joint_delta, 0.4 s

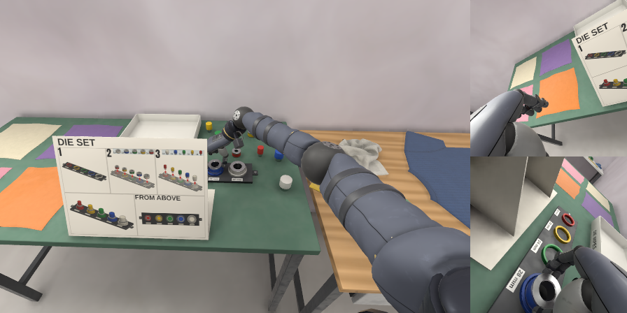R joints 71 20 -72 37 103 -63 -64, 694 -153 47, 0 0 -100, 34 94 0, 45, tips 15 18 124, 24 77 126, 6 79 125, -10 43 56, -22 42 51. L joints 32 79 3 113 79 -92 22, 455 435 333, 0 0 -100, -100 0 0, 96, tips 15 12 123, 21 -106 124, 4 -106 125, -13 -107 122, -28 -104 102. Torso joints 736. Base. Head -20 42. Camera 129 -29 604, 70 -25 -67, -34 -94 0

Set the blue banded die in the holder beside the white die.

R493497503494499505492485t502528493i498484498m499486497r500499500l501500500 L497501504501501500501500 B500500500
